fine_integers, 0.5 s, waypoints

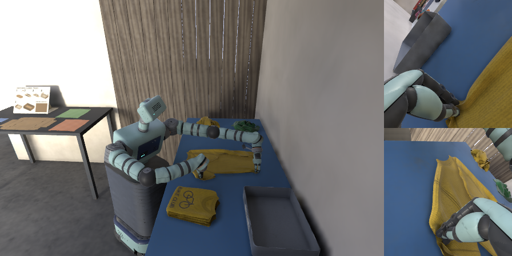R 506 89 13, 0 1 -100, -54 84 1, 0, tips 11 42 104, 18 38 104, 3 37 104. L 748 353 14, 4 4 -100, -61 79 1, 0, tips 12 -33 105, 18 -42 106, 3 -41 105. Base. Camera 1172 -776 848, -58 70 -42, 77 63 -2
50643,8917,1301,8763,-30164,-96,0,1115,4240,10358,1785,3850,10425,297,3747,10450,74830,35284,1401,-9997,29272,339,0,1166,-3300,10527,1832,-4228,10555,334,-4099,10543,0,0,0

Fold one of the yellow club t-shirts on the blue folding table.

49662,10588,3555,8582,-30396,-330,0,1864,7615,8207,1417,1615,9022,507,2552,9718,74465,35854,2023,-9969,29186,-154,0,1789,-7271,8078,1448,-1613,8984,473,-2777,9773,14,-18,-7
